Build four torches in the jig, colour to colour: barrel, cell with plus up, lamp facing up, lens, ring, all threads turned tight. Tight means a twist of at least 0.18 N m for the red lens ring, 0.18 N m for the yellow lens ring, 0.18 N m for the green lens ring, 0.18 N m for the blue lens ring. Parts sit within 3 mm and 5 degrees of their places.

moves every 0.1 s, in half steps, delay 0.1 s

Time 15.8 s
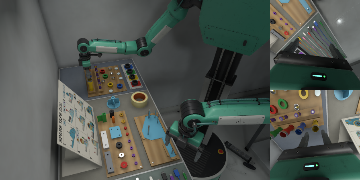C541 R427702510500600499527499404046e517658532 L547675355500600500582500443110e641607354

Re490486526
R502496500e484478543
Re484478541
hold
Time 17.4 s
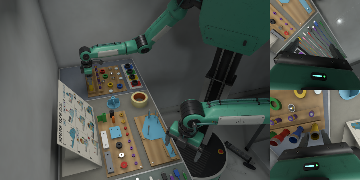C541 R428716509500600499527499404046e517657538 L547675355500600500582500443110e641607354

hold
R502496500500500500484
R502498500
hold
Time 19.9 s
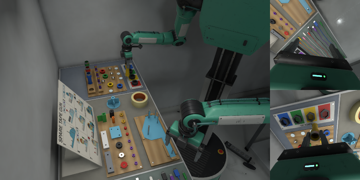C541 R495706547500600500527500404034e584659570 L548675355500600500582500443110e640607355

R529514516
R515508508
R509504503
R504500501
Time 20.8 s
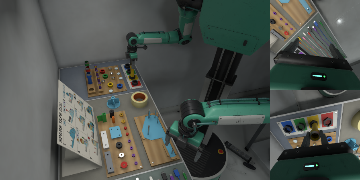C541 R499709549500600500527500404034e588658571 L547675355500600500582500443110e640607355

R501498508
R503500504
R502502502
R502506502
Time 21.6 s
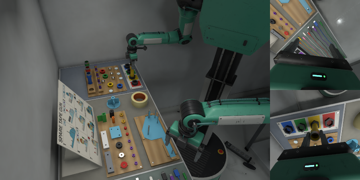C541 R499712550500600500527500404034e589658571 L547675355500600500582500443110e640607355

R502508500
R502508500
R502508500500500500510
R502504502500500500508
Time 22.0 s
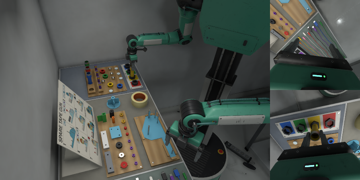C541 R499714550500600500527500404040e589658570 L547675355500600500582500443110e640607355

R502500502
hold
hold
hold
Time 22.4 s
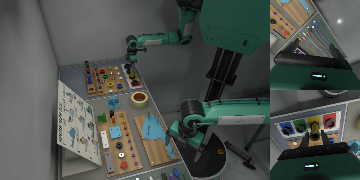C541 R499715550500600500527500404042e589658570 L547675355500600500582500443110e640607355

R504472499
R502444500
R490424498e477498508
R474416492500500500504
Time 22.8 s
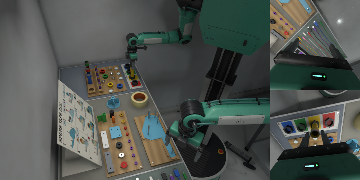C541 R499707550500600500527500404042e587657572 L547675355500600500582500443110e640607355

R447428482e422492522
R424452477e392470547
R411478473e384468538
R407496472e389486505
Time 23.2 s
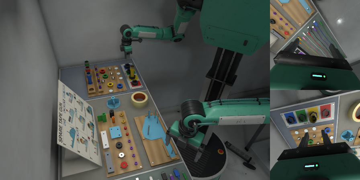C541 R485694546500600500527500404046e566653579 L548675355500600500582500443110e640607355

R407506472
R408510470
R408512470500500502500
R409514471
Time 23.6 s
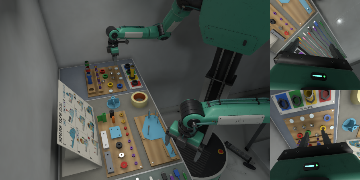C541 R463696540501600500527500404046e545653574 L547675355500600500582500443110e641607355

R407516474
R407516474
R409516473
R411516473500502502500
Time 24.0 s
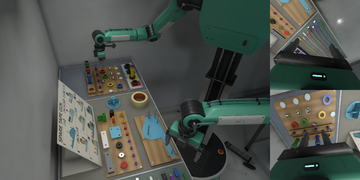C541 R439701533501600500527500404046e526650564 L547675355500600500582500443110e641607355

R424516479
R441514483
R460512488
R477508493
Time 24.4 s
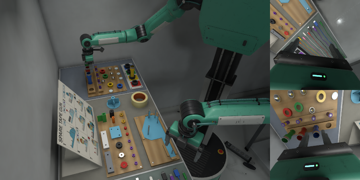C541 R426705529501600500526500404046e513647555 L547675355500600500582500443110e641607354

R490506498
R498504498500500502500
hold
hold
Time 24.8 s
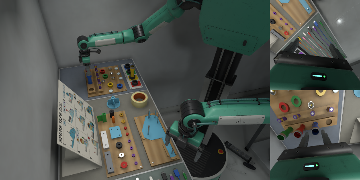C541 R423707528500600500527500404046e512646554 L547675355500600500582500443110e641607354

hold
R502512502
R502526502
R502534500
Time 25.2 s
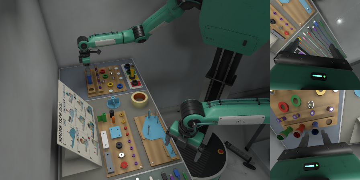C541 R423709528500600500527500404046e512647553 L547675355500600500582500443110e641607354

R502532500
R504524501
R504512501
R504504499
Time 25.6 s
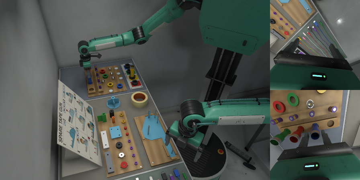C541 R423716528500600500527500404046e512648551 L547675355500600500582500443110e641607354

hold
hold
R502496502500500500484
hold
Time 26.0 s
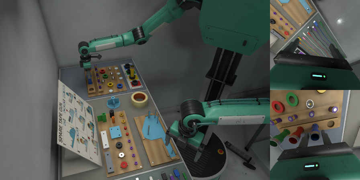C541 R423716528500600500527500404046e512648551 L547675355500600500582500443110e641607354

hold
R504498501500500500493
R504494501
R504468499
R506438501500500500504
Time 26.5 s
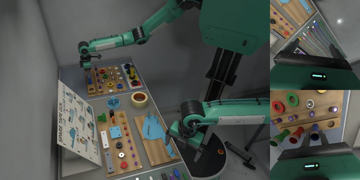C541 R423715528500600500527500404034e512648552 L547675355500600500582500443110e641607354

R518414511
R532406525
R553424542
R570452558
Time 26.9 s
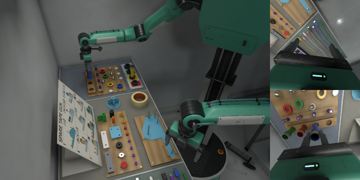C541 R427697532500600500527500404034e518646562 L547675355500600500582500443110e641607354

R579480569
R584498574
R586512574500498500500
R584518574
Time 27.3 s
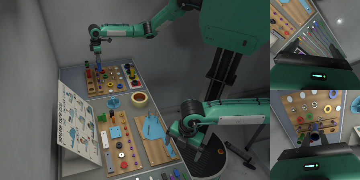C541 R445694547500600500526500404034e536648574 L547675355500600500582500443110e641607355

R582522572
R582522572
R582520572
R582520574
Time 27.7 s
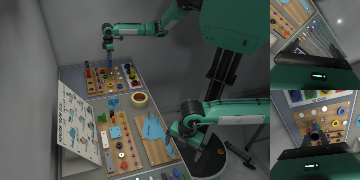C541 R463699563499600500527501404034e556649582 L547675355500600500582500443110e641607355

R582522574
R580522571498500498500
R572522562
R559520554
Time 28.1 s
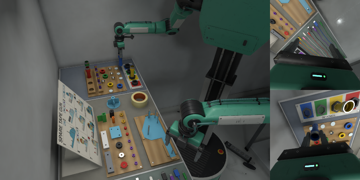C541 R480704579500600500527500404034e574646586 L548675355500600500582500443110e641607355

R545518540
R528514526
R516508512
R509504505
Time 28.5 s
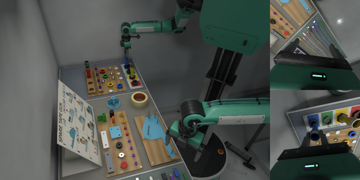C541 R489708586500600500527500404034e580645587 L547675355500600500582500443110e640607355

R504502501
hold
hold
hold
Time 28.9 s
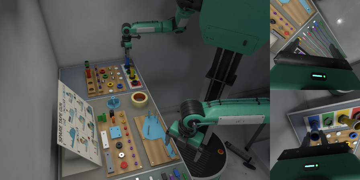C541 R489708586500600500527500404034e580645587 L547675355500600500582500443110e640607355

R502496502500496502500
R503496504500488502500
R505498503500480500500
R503498504500478500500
R503498504500484500500
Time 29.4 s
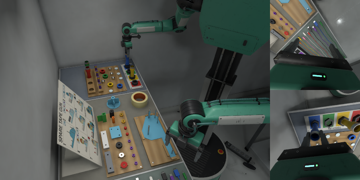C541 R489708587500600500537500407034e580643589 L547675355500600500582500443110e640607355

R502500502
R502502500
R502506500
R504508499
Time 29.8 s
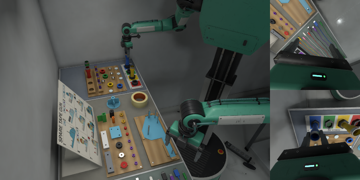C541 R489709587500600500542500409034e580643589 L547675355500600500582500443110e640607355

R504508501
R502508502
R502512502
R502498502
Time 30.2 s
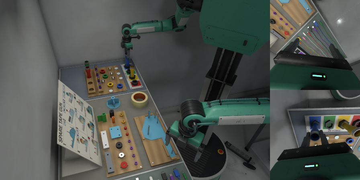C541 R489710587500600500542500409034e580643589 L548675355500600500582500443110e640607355

hold
hold
hold
hold
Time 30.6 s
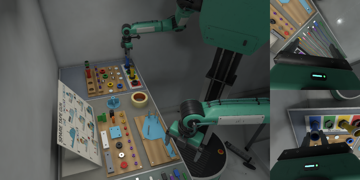C541 R489710587500600500542500409034e580643589 L547675355500600500582500443110e640607355

hold
R502498500
R502496500
R502492500
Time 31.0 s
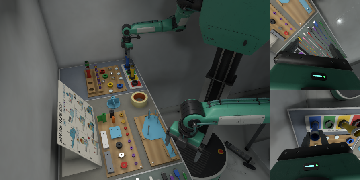C541 R489710587500600500542500409034e580643589 L547675355500600500582500443110e640607355

hold
R502496500
R502502500
R502506502
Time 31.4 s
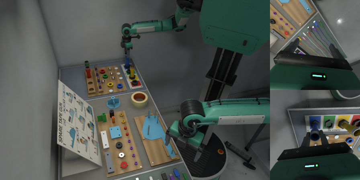C541 R489710587500600500542500409034e580643589 L547675355500600500582500443110e640607355

R502508502
R502512500
R502498502
R502498502
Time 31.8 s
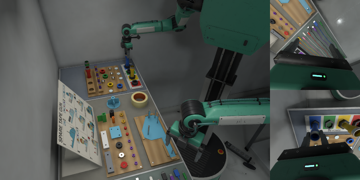C541 R489710587500600500542500409034e580643589 L548675355500600500582500443110e640607355

hold
hold
hold
hold
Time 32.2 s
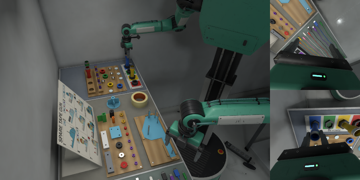C541 R489710587500600500542500409034e580643589 L547675355500600500582500443110e640607355

hold
R502496500
R502492500
R502492502500492500500
R502496500500486500500
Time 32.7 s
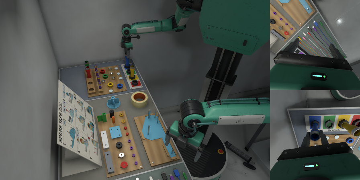C541 R489710587500600500542500409034e580642589 L547675355500600500582500443110e640607355

R502502500500488500500
R500506500
R502508500
R502512502
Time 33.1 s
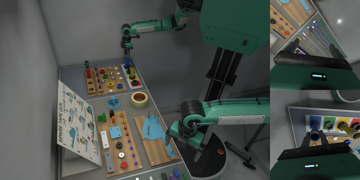C541 R489710587501600500548500413034e579642590 L548675355500600500582500443110e640607355

R502498502
hold
hold
hold
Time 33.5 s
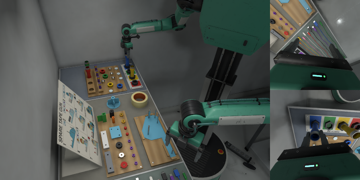C541 R489710587501600500548500413034e579642590 L547675355500600500582500443110e640607355

hold
hold
hold
R502496502
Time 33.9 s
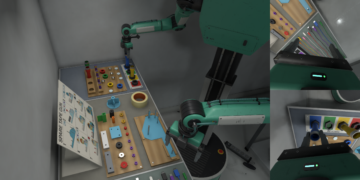C541 R489710587500600500548500412034e579642590 L547675355500600500582500443110e640607355

R502492502
R502492502500512502500
R500496500500528502500
R500502500500524500500
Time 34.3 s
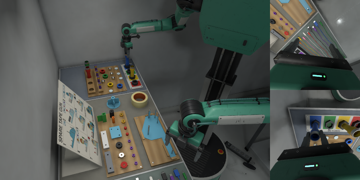C541 R488709587500600500539500408034e580643589 L547675355500600500582500443110e640607355

R502506502
R502510502
R502512502
R502498502500500500500
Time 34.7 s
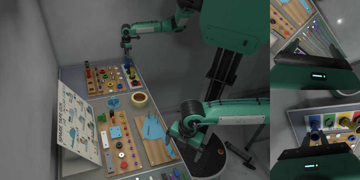C541 R488711587500600500535500406034e579644588 L548675355500600500582500443110e640607355

hold
hold
hold
hold
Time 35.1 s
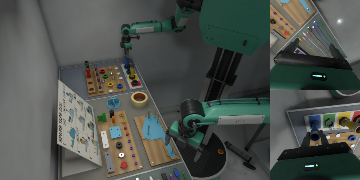C541 R488710587501600499535499406034e579644588 L547675355500600500582500443110e640607355

hold
hold
R502496502
R502492502502498502500
R504492501503490504500
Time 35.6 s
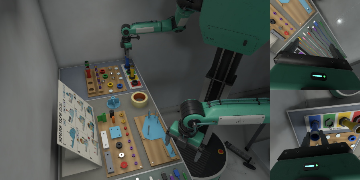C541 R488710587500600500535500406034e579644588 L547675355500600500582500443110e640607355

R508496499501480506500
R508498497501474506500
R508498499503474506500
R504502499501482506500
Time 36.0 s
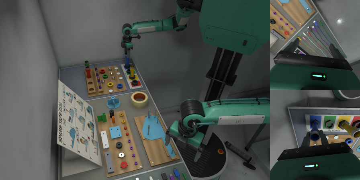C541 R489710587496600502552504414034e582641590 L547675355500600500582500443110e640607355

R504508499
R502510502500498500500
R502514502
R502498502
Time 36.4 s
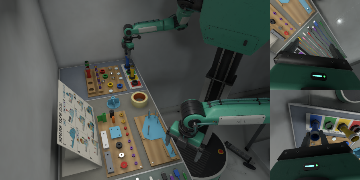C541 R489710587495600501555504416034e582641590 L548675355500600500582500443110e640607355

hold
hold
hold
hold
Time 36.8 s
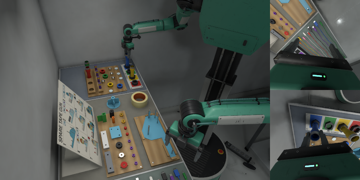C541 R489710587495600501555503416034e582641591 L547675355500600500582500443110e640607355

hold
hold
R502494502
R502492502500508500500
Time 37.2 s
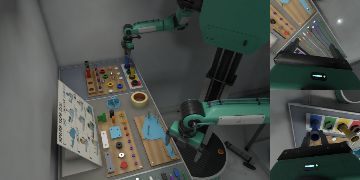C541 R489710587495600501554504416034e583641591 L547675355500600500582500443110e640607355

R502494502500522500500
R502496500500532500500
R502496500502536500500
R502500500500530502500
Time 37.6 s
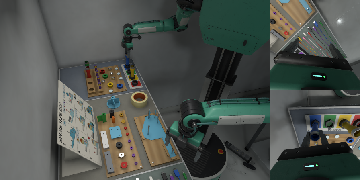C541 R489709587496600503532504406034e583644588 L547675355500600500582500443110e640607355

R502506502500516502500
R502508502
R502508502
R502512502
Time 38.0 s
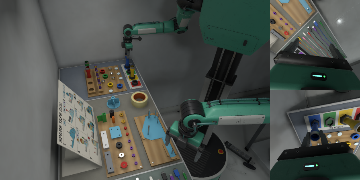C541 R489711587495600502528504404034e583645586 L548675355500600500582500443110e640607355

R502514502
R502510502
R503508504
R503508504500500500510
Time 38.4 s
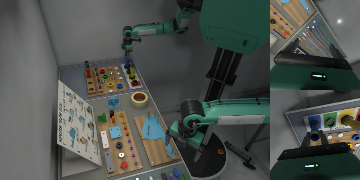C541 R489714587495600502529503404034e583646586 L547675355500600500582500443110e640607355

R502506502502500500508
hold
hold
hold
